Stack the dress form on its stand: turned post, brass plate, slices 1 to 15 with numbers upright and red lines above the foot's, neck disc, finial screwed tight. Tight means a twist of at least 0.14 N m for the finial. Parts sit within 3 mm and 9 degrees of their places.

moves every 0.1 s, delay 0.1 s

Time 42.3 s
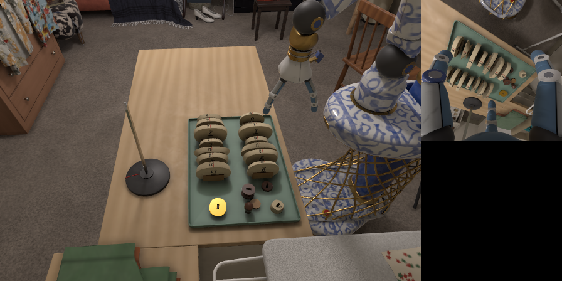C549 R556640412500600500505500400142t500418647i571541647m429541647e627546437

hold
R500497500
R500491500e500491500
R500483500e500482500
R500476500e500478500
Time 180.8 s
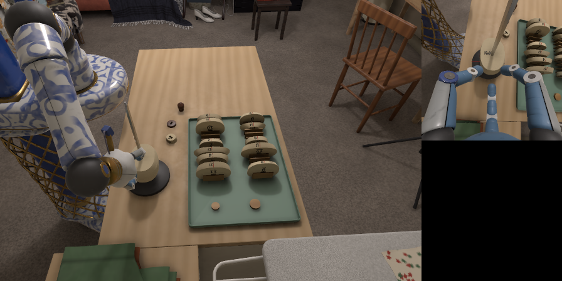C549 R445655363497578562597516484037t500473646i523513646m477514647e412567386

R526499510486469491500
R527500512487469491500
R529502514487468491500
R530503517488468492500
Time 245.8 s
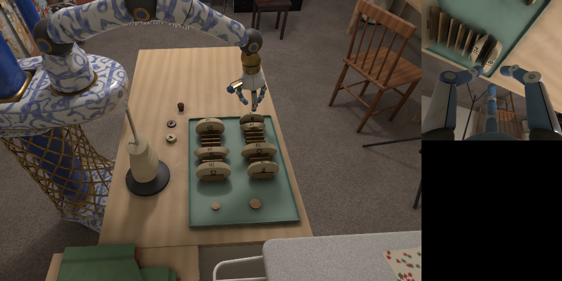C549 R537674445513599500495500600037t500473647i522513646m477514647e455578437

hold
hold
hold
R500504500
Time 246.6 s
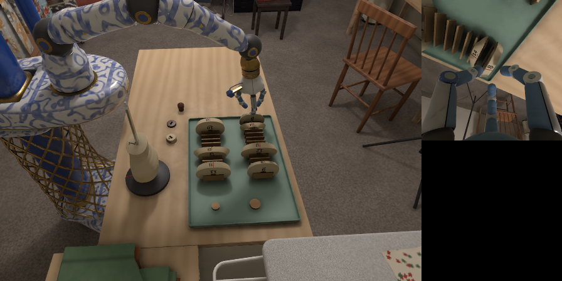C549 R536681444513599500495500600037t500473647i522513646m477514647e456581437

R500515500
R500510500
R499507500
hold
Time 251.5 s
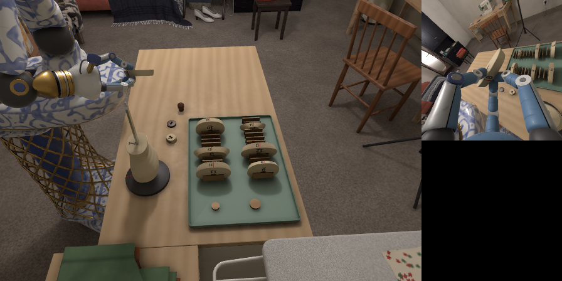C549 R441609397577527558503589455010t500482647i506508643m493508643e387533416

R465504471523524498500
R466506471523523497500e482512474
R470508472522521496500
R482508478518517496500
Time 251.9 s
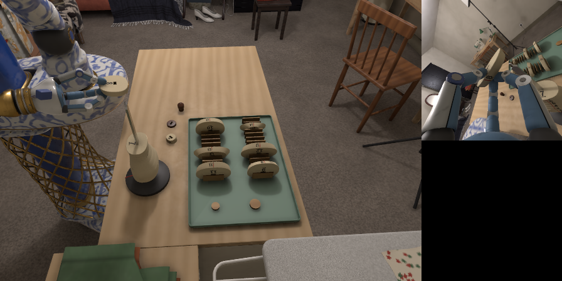C549 R427611384594507533497599488010t500482647i506508643m493508643e380538406

R501508488512511497500
R516506497507506498500
R524504503
R523502505
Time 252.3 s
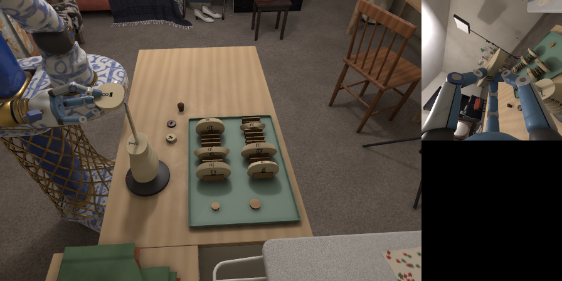C549 R433614381597500523500600501010t500482647i506508643m493508643e381541402

R514501504
R506500502
R502500501
R501500500
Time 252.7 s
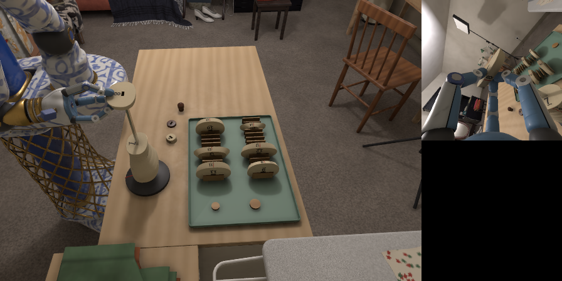C549 R436614382597500523499600500010t500482647i506508643m493508643e383540402

hold
hold
R500502500500501498500
R500504501501501497500
R500506501501501496500
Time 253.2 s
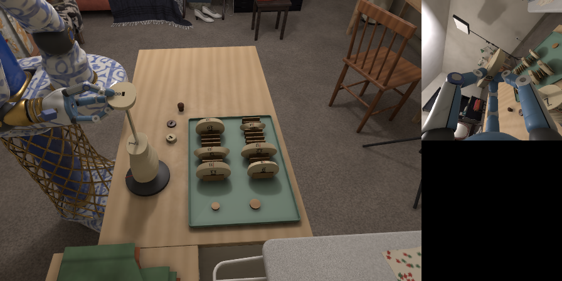C549 R436615382598498522502600501010t500482647i506508643m493508643e383542401

R500507501500501495500
R500509500
R500509500500500499500
R501506500
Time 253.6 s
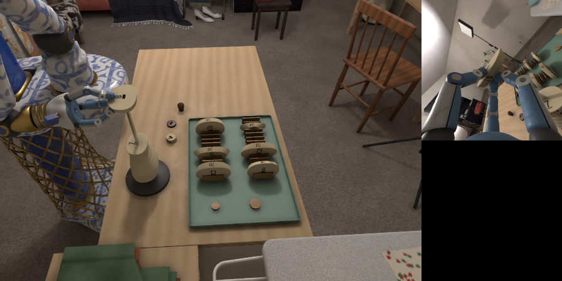C549 R436618382598494521506600501010t500482647i506508643m493508643e383546396

R501504500
hold
hold
Rt500514493i495491495
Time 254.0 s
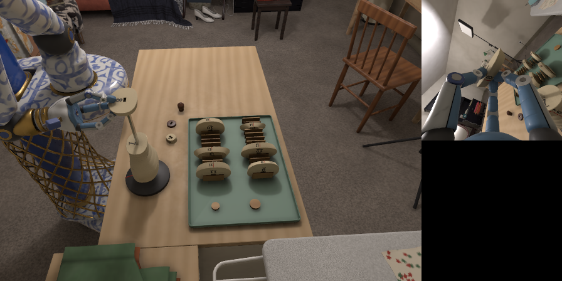C549 R436619382597493521506600501010t500482647i506508643m493508642e383546395

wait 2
R501502501
R501506501t500515493i494490495m506493496
R501514501
R501522501499500500500
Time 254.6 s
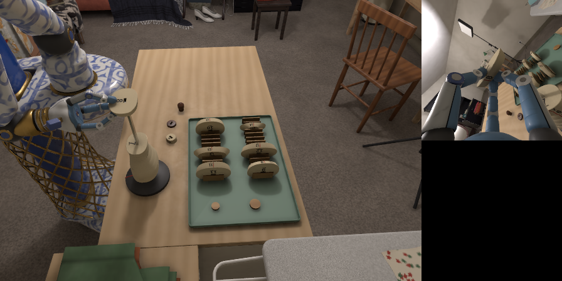C549 R436622382597493521507600501009t500482647i507508643m493508642e383549392

R502533500
R502542501
R501545501500500501500
R502543501
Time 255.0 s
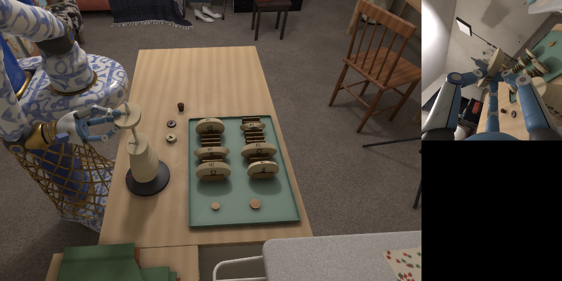C549 R436639382597493521507600500009t500482647i507508643m493508642e384563381

R502535501
R501527501
R501516501t500514493i494491495m504493497
R501507501
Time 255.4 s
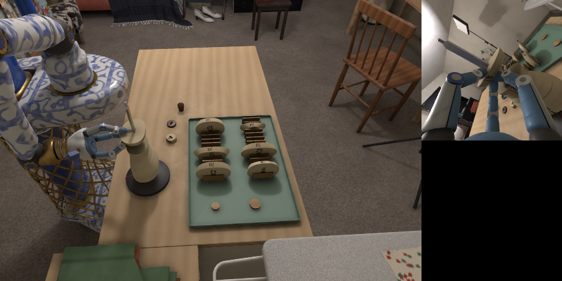C549 R436650382597493522507600500009t500482647i507508643m493508642e384574375

R501503500
hold
Rt500514494i493492495m505493496
hold
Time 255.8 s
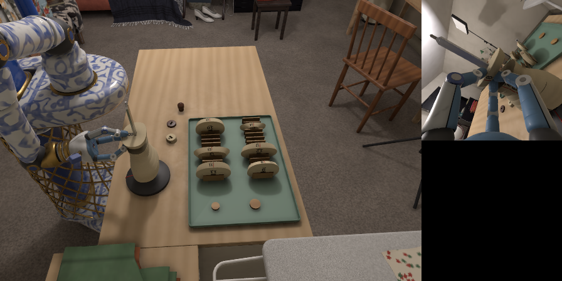C549 R436651382597494522506600500010t500482647i507508643m493508643e384574374

Rt500510495i495494496m504495497
Rt500504499i498498499m501498499
Rt500499500i501500500m499500500
Rt500499500i501500500m499501500
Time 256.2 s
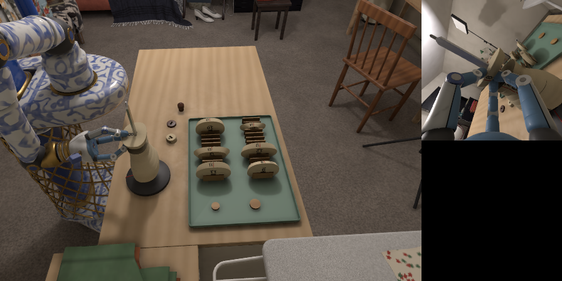C549 R436651382597494521506600500012t500481647i507509643m493509643e384574374

Rt500498499i502500500m498501500
Rt500498499i503501500m497501500
Rt500495499i508503501m493502501
Rt500493500i515505503m488504503
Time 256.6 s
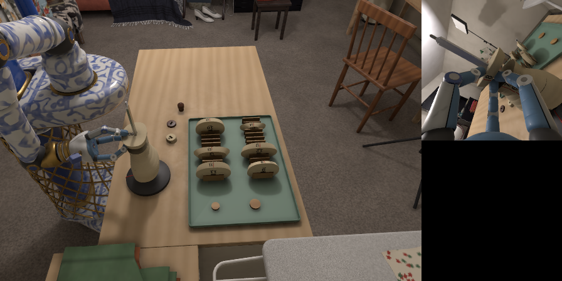C549 R436651382597494522506600500018t500477647i510510643m490510643e384574375

Rt500496500i512504503m489503503
Ri508502502m491502503
Ri504501501
R498500500
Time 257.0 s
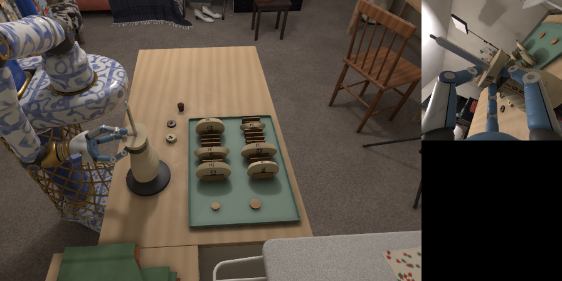C549 R436651382597494522506600500035t500473647i521513646m479513646e384574375

R495500499
R490500498i501500500m499500500
R486499497e483499500
R482499494498499500500e475499500
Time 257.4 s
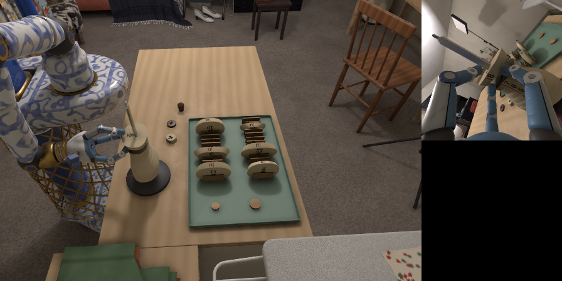C549 R432651381598494521506600500037t500473647i523514646m477513647e380574374

R480499491496497500500e481498501
R486498485490492500500
R495497480484487500500
R505496476478482500500
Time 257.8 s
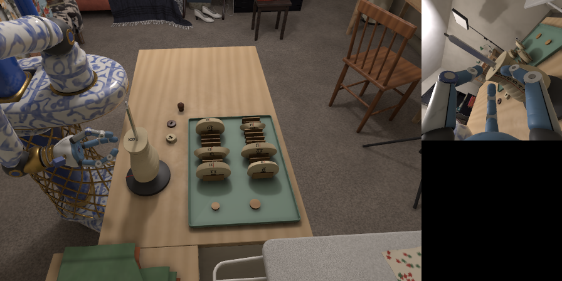C549 R426650376594498533507599486037t500473647i523514646m477513647e377573375

R511495473475480499500
R514495474474479497500
R515495475474479496500
R516495478475479495500
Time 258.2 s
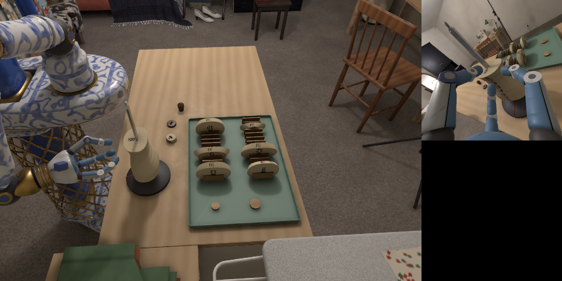C549 R430649366581511557518589457037t500473647i523514646m477513647e384574375

R518496480476479494500
R519496482476478492500
R520497484476478491500
R522498486477479491500
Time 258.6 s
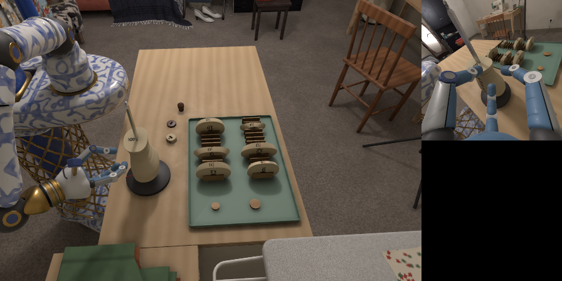C549 R437648358561528574544565439037t500473647i523514646m477513647e392579374

R523499489478478490500
R525499492478477489500
R527499494478477489500
R528500497479477488500
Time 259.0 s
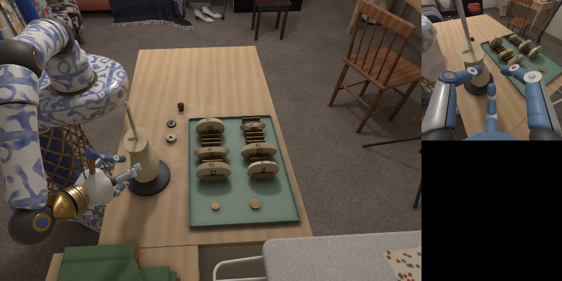C549 R448648353537549579577531444037t500473647i523514646m477513647e402584374

R529501499480477488500
R531501501481476487500
R532502503481475487500
R534503506481475487500
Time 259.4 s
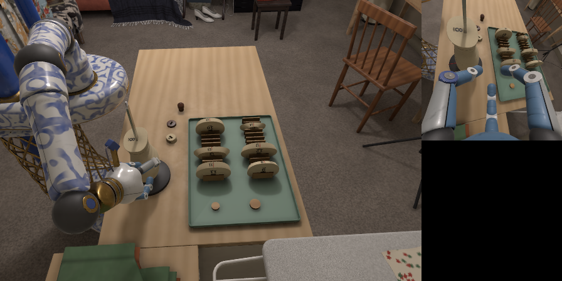C549 R461649353520566573596502473037t500473647i523514646m477513647e413587378

R535503508482476487500
R536504510482475487500
R538504512482474487500
R540505514483474487500
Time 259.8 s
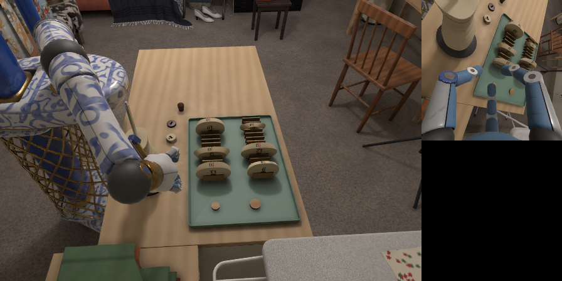C549 R475651356510579560598482508037t500473647i523514646m477513647e424585384

R540506516483475487500
R541506518483474486500
R542506519483474486500
R543507520483474487500
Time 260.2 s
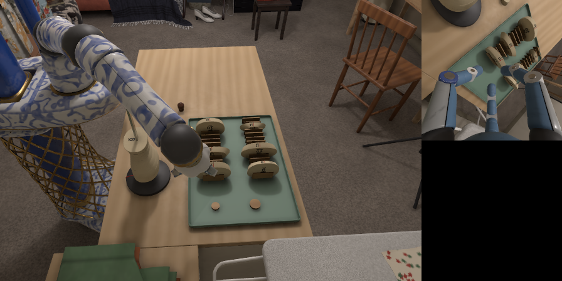C549 R492654363506590542581471551037t500473647i523514646m477513647e433581393

R544507521484474487500
R545507523484474487500
R545508524483474488500
R545509525483474488500
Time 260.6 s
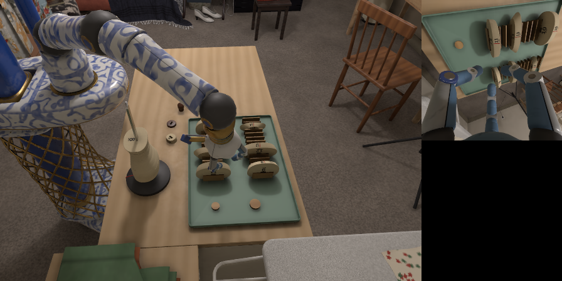C549 R512658371511597523547475585037t500473647i523514646m477513647e440579403

R546509525483474487500
R544511523484476488500
R539514521485479490500
R528519515489485492500
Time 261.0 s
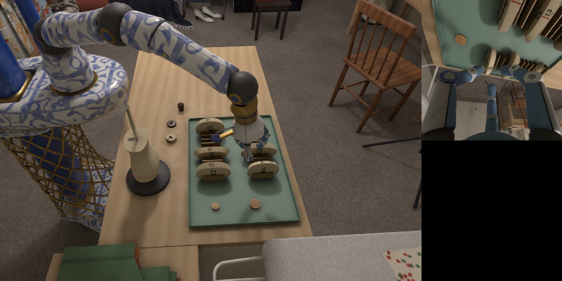C549 R533663382523597504503495600037t500473647i523514646m477513647e447581412

R515520509494492495500
R506516503498497498500
R502510501499499499500
R500504500
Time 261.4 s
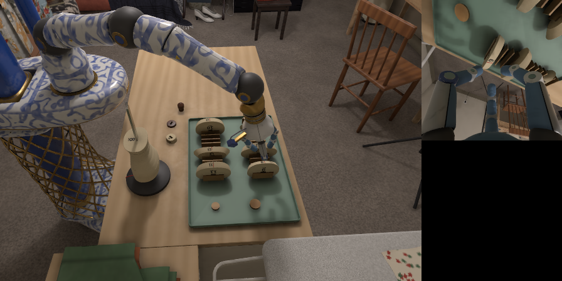C549 R538670385527596501495501600037t500473647i523514646m477513647e449585413

R499501499
hold
hold
R500505500
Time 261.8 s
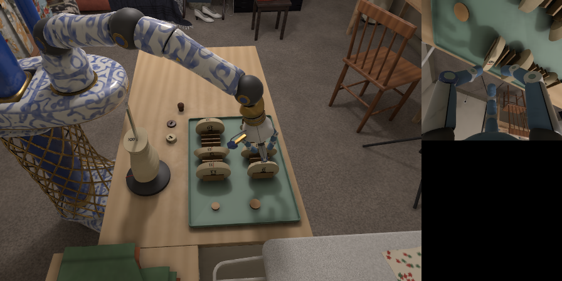C549 R538671385527596501495501600037t500473647i523514646m477513647e449584413

R500511500501501500500
R500517500
R500520500
R500519500
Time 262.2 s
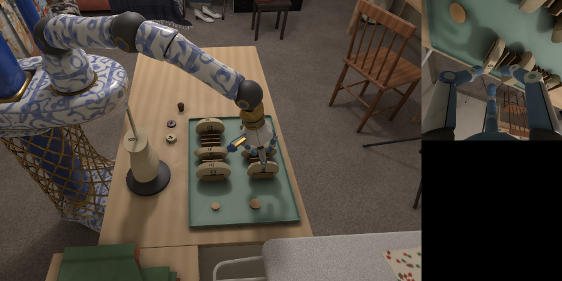C549 R538676385527596501496500600037t500473647i523514646m477513647e450589412

R500517500
R500512500
R499509500
hold
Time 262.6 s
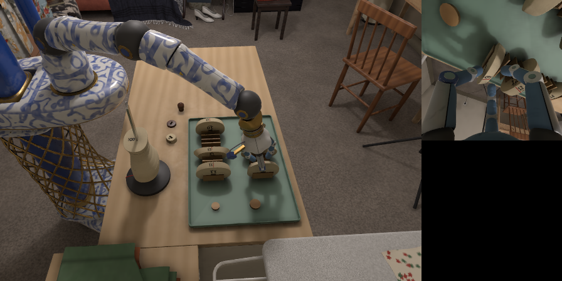C549 R538683385527596501496500600037t500473647i523514646m477513647e451592412

hold
hold
Rt500506500i496497500m505497500
Rt500511500i491494500m509495500
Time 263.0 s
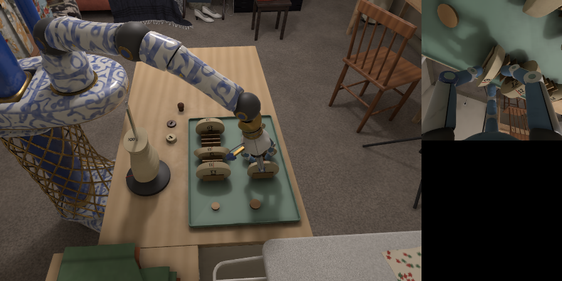C549 R538683384527596501496500600036t500474647i523513646m478513647e451592412

Rt500508497i491494496m510495496
Rt500501500i499500500m501499500
Rt500508497i492495496m509494496
Rt500521490i479488488m521487487
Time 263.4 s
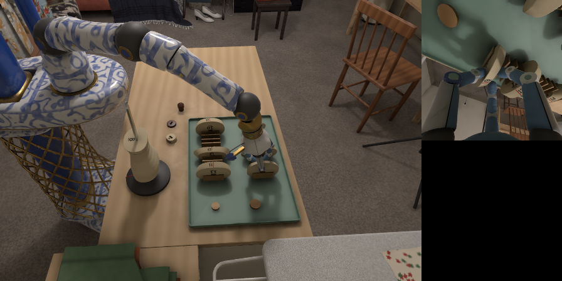C549 R538683384527596501496500600023t500480646i517510645m484510646e451592412

Rt500531482i467480475m533480474
Rt500531480i470480474m531479473
R500497501t500531480i478480480m522480479
R500493501t500528482i481481482m519480481
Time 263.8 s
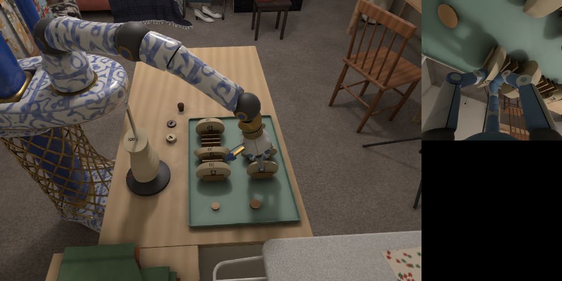C549 R538683384527596501496500600008t500484645i506508642m495508642e451592412

R499484500t500527484i482481484m518480483
R498472500501501501500i484481485m517480484
R494460499503505502500t500526484i485481485m516480484
R488453498506511504500i486481486m514480485
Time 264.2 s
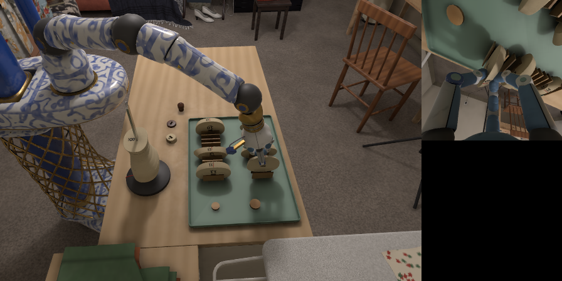C549 R537672384526597502499498600008t500483645i506508642m495508642e449585413

R480450497510518507500t500525485i488482488m512481487
R473450496514523509500t500524486i489482489m511481488
R468449495515527510500i490482489m510481489
R467451495516528511500i491482490m509481489
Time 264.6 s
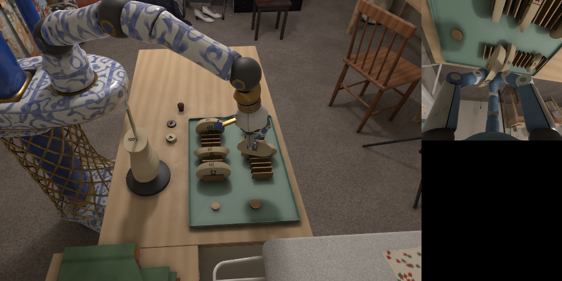C549 R526650383518598512533483593008t500483645i506507642m494507642e443573411

R467453495516529512500i492482490m508481490
R468455495516528512500t500524486i493483491
R467456495516528513500m507482491
R466459495516528513500i494483492m506482491
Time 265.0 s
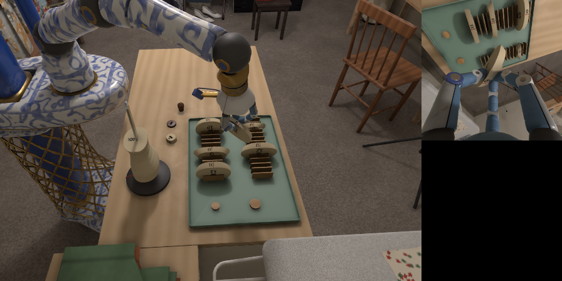C549 R512630382510595528571473565008t500482646i507507642m494507643e437567408

R467463495516528513500m506481491
R467466495516528513500i495482492m505481491
R467468495516528513500
R467471496516528513500i496482493m504481492
